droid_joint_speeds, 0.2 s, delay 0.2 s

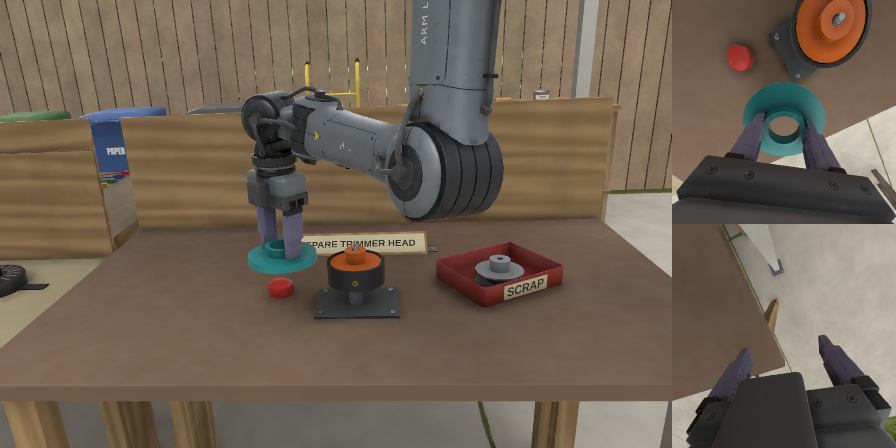R joints -20 3 -6 114 11 -95 -4, 315 -233 129, 0 0 -100, 0 -100 0, 94. L joints -12 -3 43 109 35 -100 70, 217 523 149, 0 1 -100, -53 -85 -1, 53. Torso joints 668. Base. Camera -546 221 467, 91 25 -33, 24 -97 -5

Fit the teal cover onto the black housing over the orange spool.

[0.00, 0.00, -0.01, 0.00, 0.00, 0.00, 0.00, 0.00, -0.04, 0.18, -0.68, 0.06, 0.04, -0.04, 0.67, 0.55, 0.000, 0.000, 0.000, 0.00]
